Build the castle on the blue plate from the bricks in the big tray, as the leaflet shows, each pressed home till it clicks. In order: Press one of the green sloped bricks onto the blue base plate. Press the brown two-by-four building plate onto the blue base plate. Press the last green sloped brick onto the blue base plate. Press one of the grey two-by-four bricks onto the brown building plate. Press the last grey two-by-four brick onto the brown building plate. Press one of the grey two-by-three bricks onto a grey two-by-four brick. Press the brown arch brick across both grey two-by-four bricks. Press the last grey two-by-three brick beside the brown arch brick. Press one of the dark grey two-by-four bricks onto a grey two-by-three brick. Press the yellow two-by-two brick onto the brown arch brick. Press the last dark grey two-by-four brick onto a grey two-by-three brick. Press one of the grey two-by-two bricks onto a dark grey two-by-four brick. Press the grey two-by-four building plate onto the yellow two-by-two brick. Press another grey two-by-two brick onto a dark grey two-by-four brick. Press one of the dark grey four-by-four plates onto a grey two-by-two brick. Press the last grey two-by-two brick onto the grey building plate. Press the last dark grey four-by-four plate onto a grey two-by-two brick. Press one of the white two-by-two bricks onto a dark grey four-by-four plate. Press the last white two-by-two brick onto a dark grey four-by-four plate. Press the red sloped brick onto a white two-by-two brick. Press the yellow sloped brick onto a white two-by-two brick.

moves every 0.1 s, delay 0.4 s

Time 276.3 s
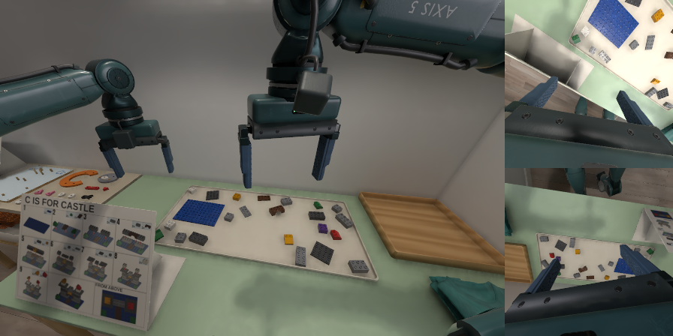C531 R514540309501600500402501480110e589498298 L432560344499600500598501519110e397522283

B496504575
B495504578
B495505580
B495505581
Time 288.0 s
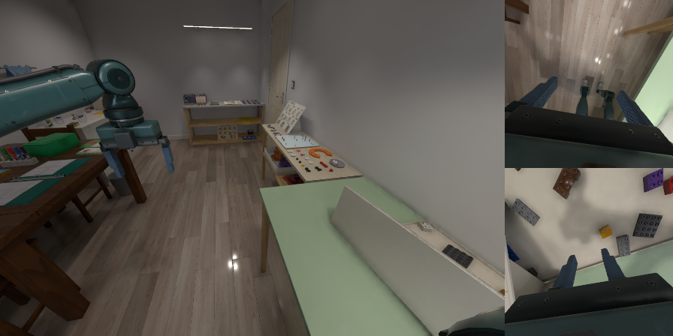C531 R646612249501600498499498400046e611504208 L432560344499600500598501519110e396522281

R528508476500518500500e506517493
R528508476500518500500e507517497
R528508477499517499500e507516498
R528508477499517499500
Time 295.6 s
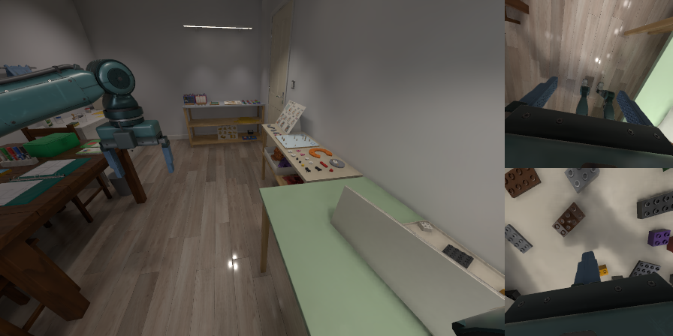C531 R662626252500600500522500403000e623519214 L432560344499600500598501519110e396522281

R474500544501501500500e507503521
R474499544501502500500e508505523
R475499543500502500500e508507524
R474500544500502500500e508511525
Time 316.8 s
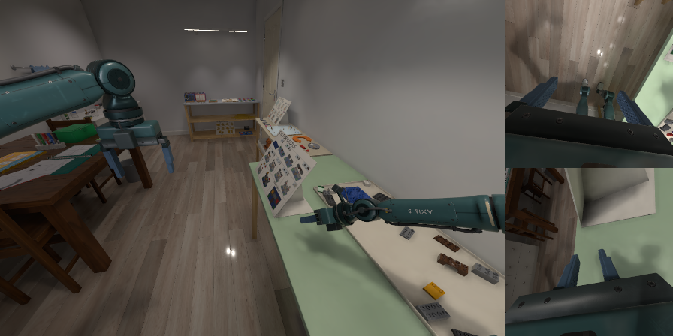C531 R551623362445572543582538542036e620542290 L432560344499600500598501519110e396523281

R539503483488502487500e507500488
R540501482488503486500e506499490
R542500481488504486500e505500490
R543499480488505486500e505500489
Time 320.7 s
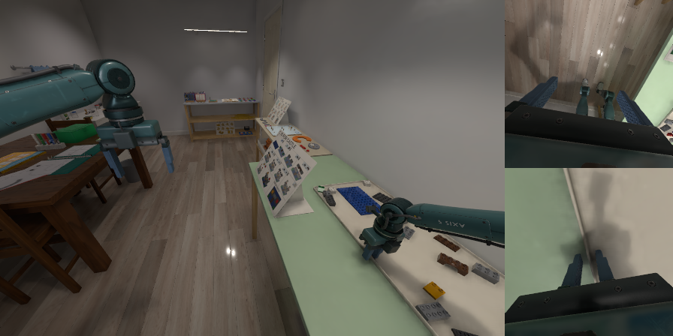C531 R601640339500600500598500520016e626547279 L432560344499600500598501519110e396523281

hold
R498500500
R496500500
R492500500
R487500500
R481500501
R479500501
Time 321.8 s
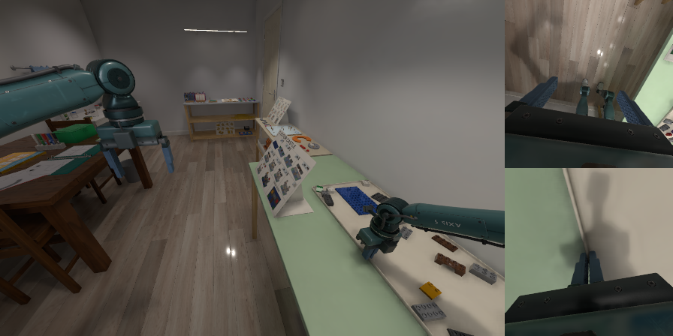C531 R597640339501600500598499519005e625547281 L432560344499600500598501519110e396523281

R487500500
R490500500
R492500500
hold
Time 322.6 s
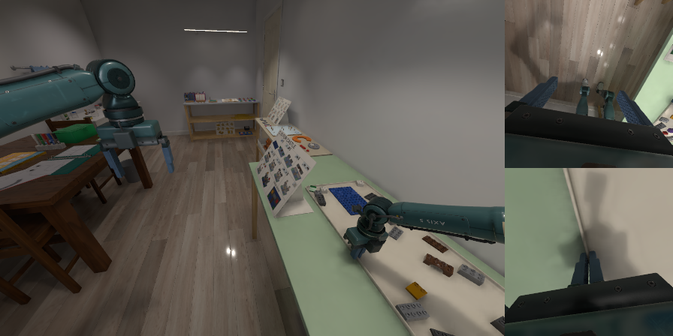C531 R589640339501600500598499518005e623548284 L432560344499600500598501519110e396523281

R495500501500499501538
hold
hold
hold
hold
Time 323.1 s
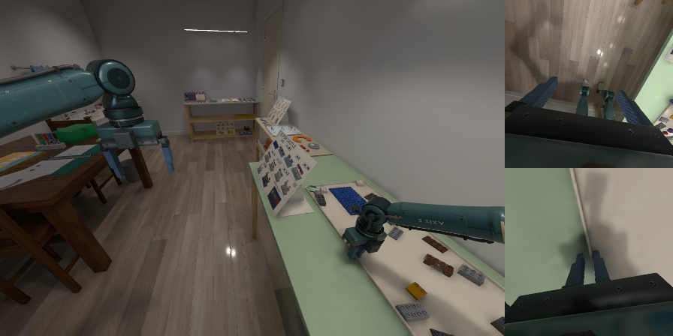C531 R588640339500600500598500519021e623548284 L432560344499600500598501519110e396523281

hold
hold
R501496499
R503491498
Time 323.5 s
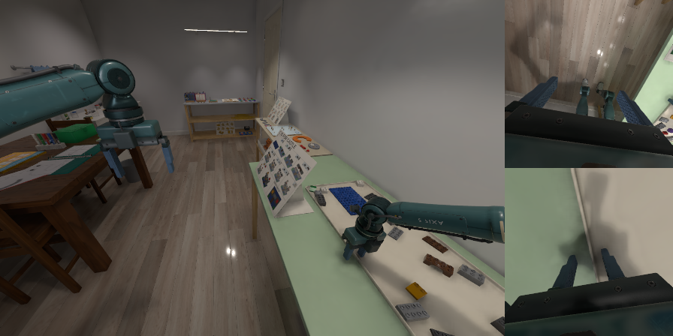C531 R587640339500600500598500520046e623548285 L432560344499600500598501519110e396523281

R508482496500498500500
R516475491500497500500
R528477484500497500500
R538484478499496500500
R543492475499494500500
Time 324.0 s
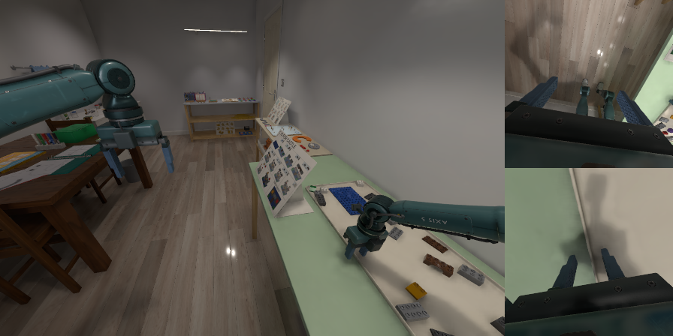C531 R589638339500600500598500520046e624547283 L432560344499600500598501519110e396523281

R546498474500494500500
R547500474500495500500
R547500474500495500500e503507462
R547500473500494499500e502508463
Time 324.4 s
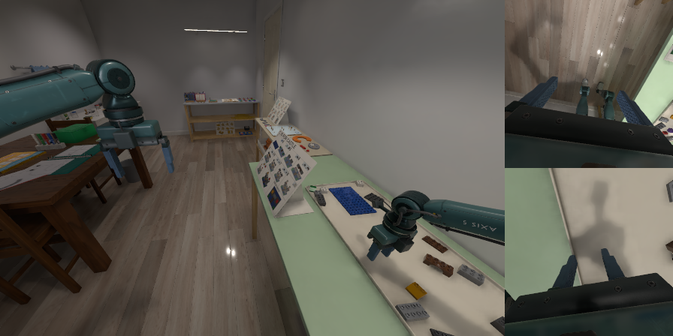C531 R602629331500600500597500526046e630546269 L432560344500600500598501519110e396523281

R546499474500494499500e501503469
R547499473499494500500e499501473
R547499474499494500500e498504476
R546500475500495499500e498501480
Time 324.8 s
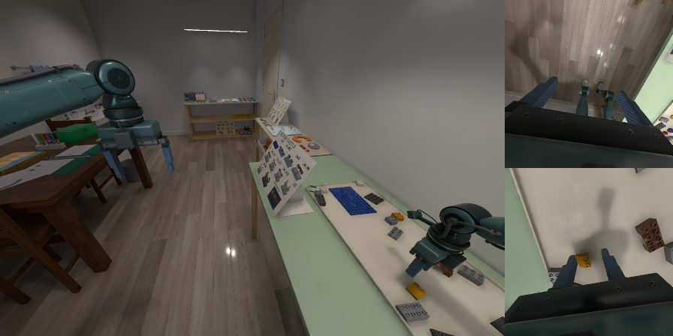C531 R623628320499600501594500534046e634548251 L432560344500600500598501519110e396523281

R547501473500495499500e498500483
R546499473500494500500e498500487
R546499474500494500500e499502493
R546502474499494499500e499503497
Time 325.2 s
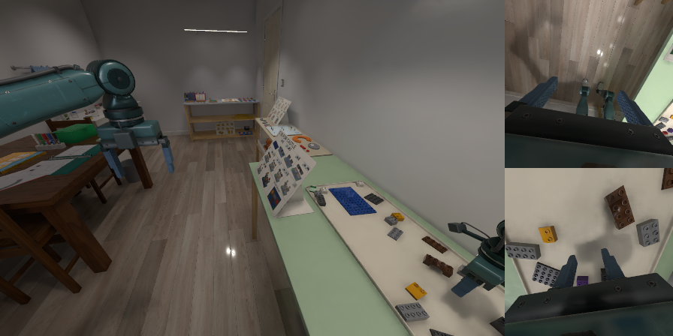C531 R647628307500600500590500543046e633549236 L432560344499600500598501519110e396523281

R543504476499495499500e499504500
R533507482500496499500
R521511488500497499500
R510511495
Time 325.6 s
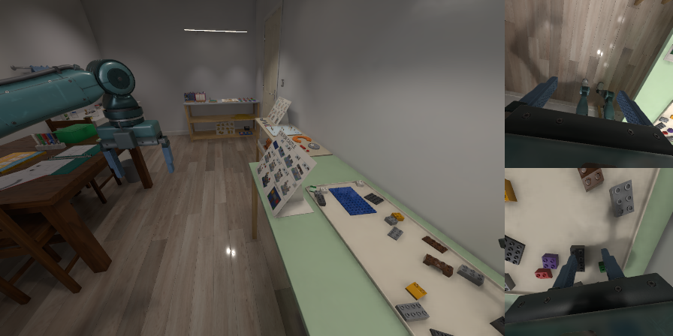C531 R665628297499600500586501550046e633550233 L432560344499600500598501519110e396523281

R503509499
R500506500500500500500
hold
hold
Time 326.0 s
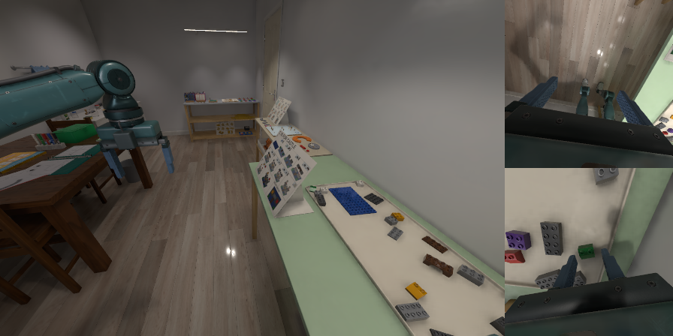C531 R678632289500600500584500555046e633552234 L432561344499600500598501519110e396523281

hold
hold
R497501498500503500500
R494503496500505500500
R496507497
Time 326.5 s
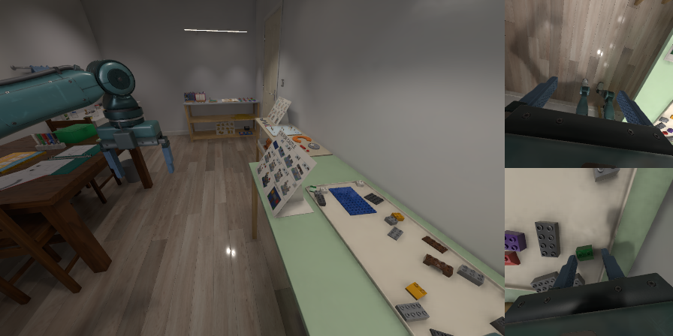C531 R678634289500600500583500555046e633552235 L432561344499600500598501519110e396523281

R499510499
R500510501
R500509500
R501506500
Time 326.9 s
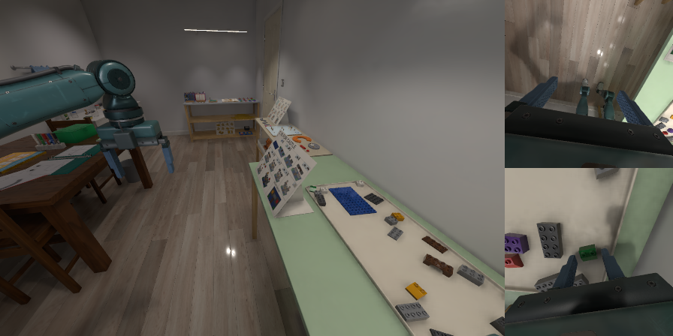C531 R676636288500600500586500551046e633552234 L432560344499600500598501519110e396523281

R500503500
hold
hold
hold
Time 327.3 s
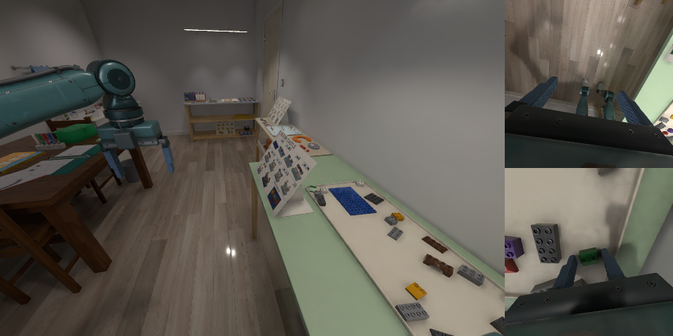C531 R676639288500600500586500551046e633553235 L432561344499600500598501519110e396523281

R500500500500500500460
R500500500500500500460
R500500500500500500460
R500500500500500500466
hold
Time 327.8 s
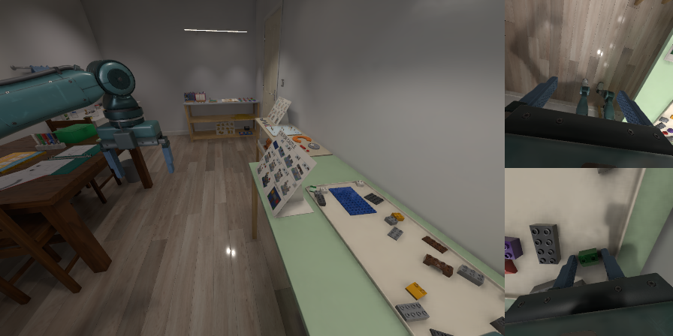C531 R676640288500600500586500551046e633553236 L432561344499600500598501519110e396523281

hold
R500497500
R500492500
R500484500
R500475499e498497488
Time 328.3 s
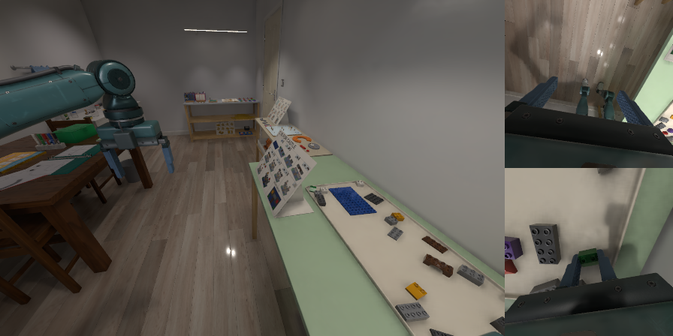C531 R676640288500600500586500551030e633553236 L432561344499600500598501519110e396523281

R500477500
R500489500
hold
hold
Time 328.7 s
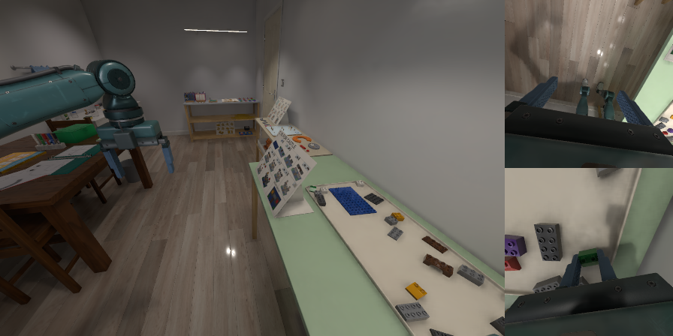C531 R676636288500600500586500551030e633552234 L432561344499600500598501519110e396523281

hold
hold
hold
hold
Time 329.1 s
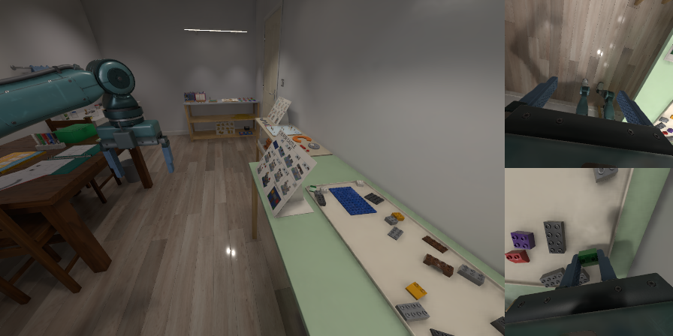C531 R676630288500600500586500551030e632551232 L432560344499600500598501519110e396523281

R500500501
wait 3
B503500500
B511500500
B522500500
B533501500
B543501501
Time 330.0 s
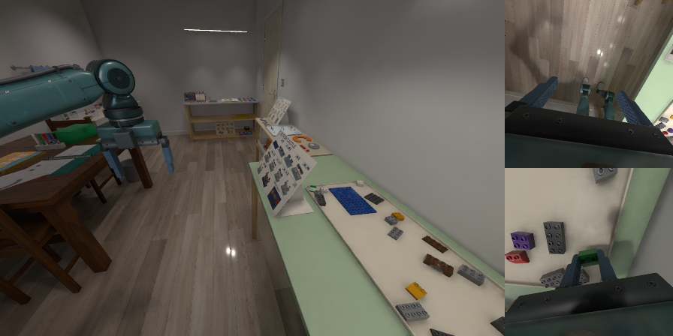C531 R676630289500600500586500551030e632551232 L432560344499600500598501519110e396523281

B552501501
B558501501
B561501500
B563501500
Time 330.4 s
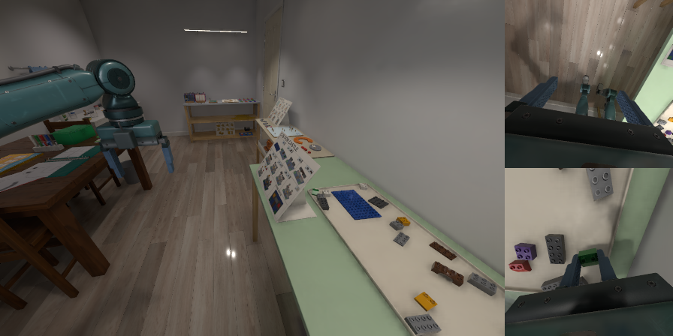C531 R676630289500600500586500551030e632551235 L432560345499600500598501519110e395523284

B564501501
B561501501
B557501501
B550501500
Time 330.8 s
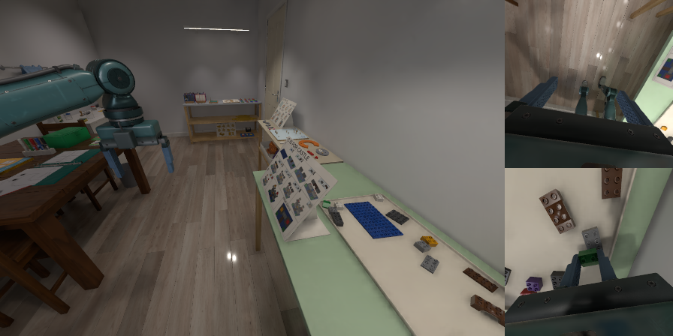C531 R676629289500600500586500551030e632551232 L432560344499600500598501519110e396523281

B543501500
B534501500
B523501501
B512500500
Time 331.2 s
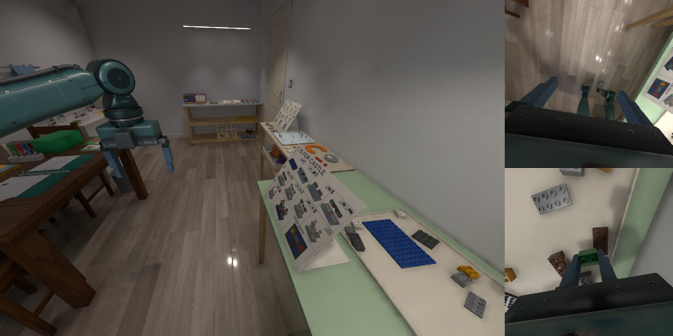C531 R676630288500600500586500551030e632551232 L432560344499600499598501519110e396523281

hold
hold
hold
hold
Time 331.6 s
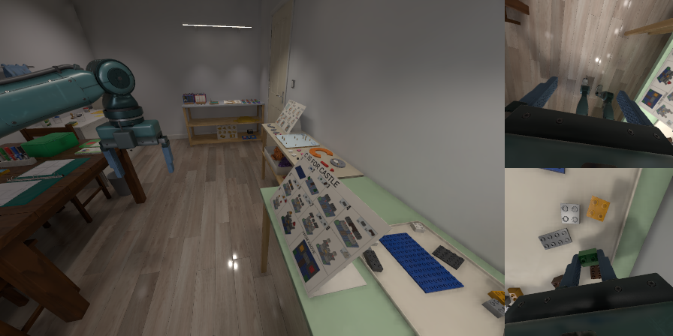C531 R676630288500600500586500551030e633551232 L432561344499600499598501519110e396522280

hold
hold
hold
R499498501
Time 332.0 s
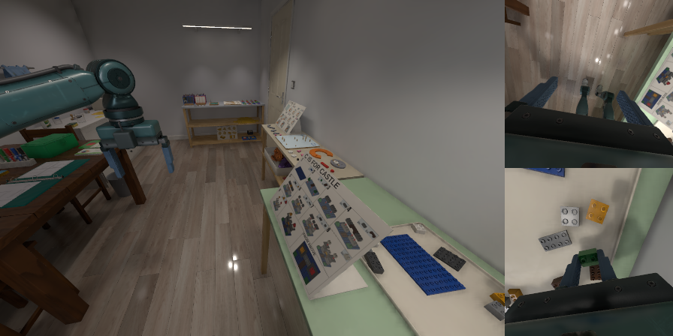C531 R676630289500600500586500551030e632551232 L432560344499600500598501519110e396523281

R497495504500501500500
R490491513500502500500
R482489523500504500500
R475493531500505500500
R471498536500506500500e502500517
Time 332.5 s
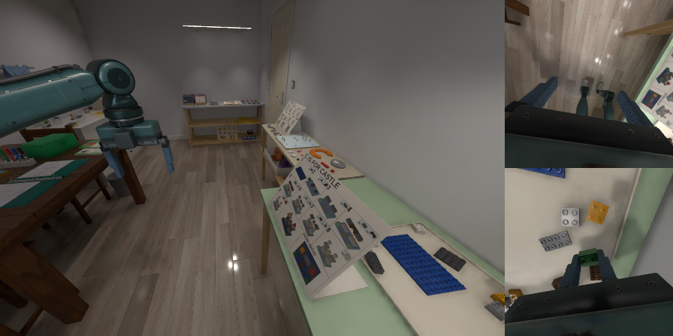C531 R676629289500600500586500551030e632551232 L432560344499600500598501519110e396523281

R470501539500506500500
R470501540500506500500
R470502539500506500500
R470502539501506500500
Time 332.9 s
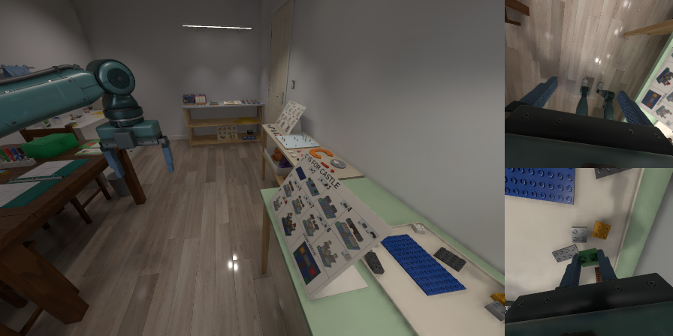C531 R669625298500600500589500547030e633549235 L432560344499600500598501519110e396523281

R469502538501506501500
R469502538500506501500
R470502538500506500500
R471502539500506500500
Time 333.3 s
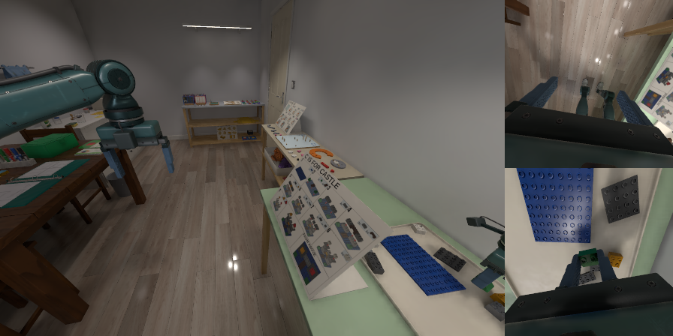C531 R655626315501600500593500538030e634548247 L432561344499600500598501519110e396523281

R471502539501506500500
R470502538501506500500
R471504537500506500500
R474506533500506500500e483498536 Le500501500
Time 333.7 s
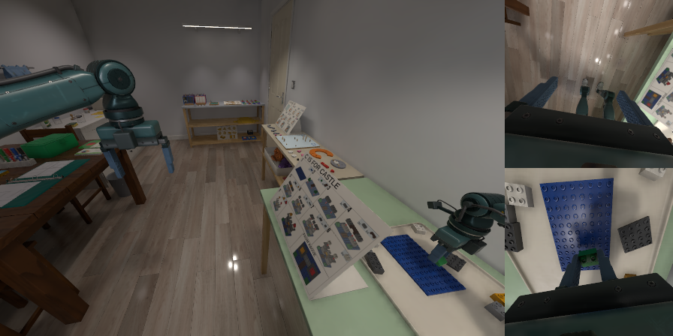C531 R640627334500600500596500528030e631546267 L432561344499600500598501519110e396523281

R480509525501504500500
R488511517501502500500
R495512507500501500500
R499509502
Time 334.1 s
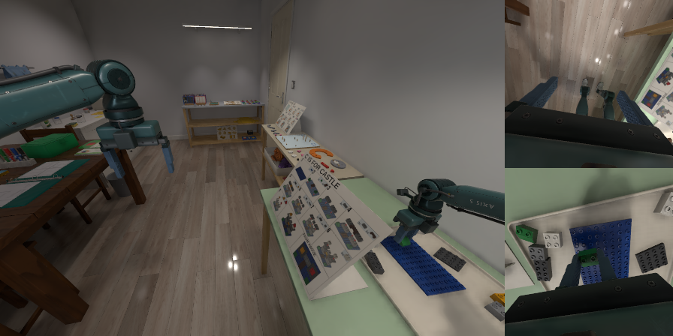C531 R628629349500600500598500519030e626546279 L432560344499600500598501519110e396523281

R500505500
R500502500
hold
hold
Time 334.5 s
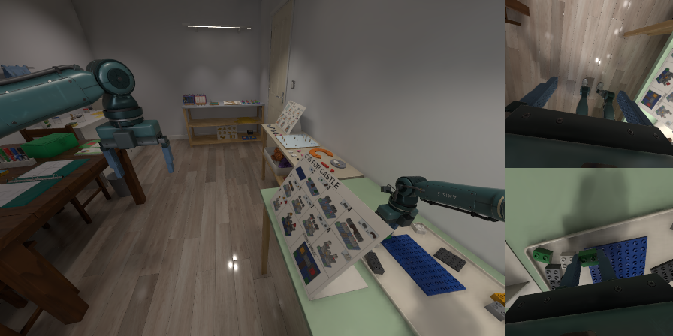C531 R622633357500600500599500515030e621547288 L432560344499600500598501519110e396523281

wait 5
R500500499
hold
hold
hold
R503502496500501500500
